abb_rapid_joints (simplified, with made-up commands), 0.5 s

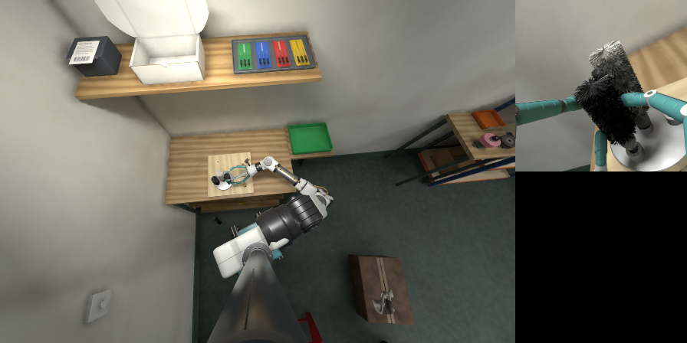R joints -3 37 -18 113 101 -56 78, 426 -22 926, 17 95 -26, 45 -31 -84, 46, tips 0 -27 198, 28 16 199, -25 14 199. Torso joints 483. Base. Camera 24 -35 1982, 32 -16 -93, -46 -89 0
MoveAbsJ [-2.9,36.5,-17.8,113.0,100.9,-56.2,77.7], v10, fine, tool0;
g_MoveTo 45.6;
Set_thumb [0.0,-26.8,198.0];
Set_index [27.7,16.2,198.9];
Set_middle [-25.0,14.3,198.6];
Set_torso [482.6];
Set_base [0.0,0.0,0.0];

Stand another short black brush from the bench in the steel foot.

MoveAbsJ [-2.7,35.4,-18.5,110.9,100.8,-56.3,75.7], v30, fine, tool0;
g_MoveTo 30.2;
Set_thumb [1.0,-25.5,197.9];
Set_index [9.2,9.4,194.1];
Set_middle [-11.6,14.2,195.6];
Set_base [0.0,0.1,0.0];
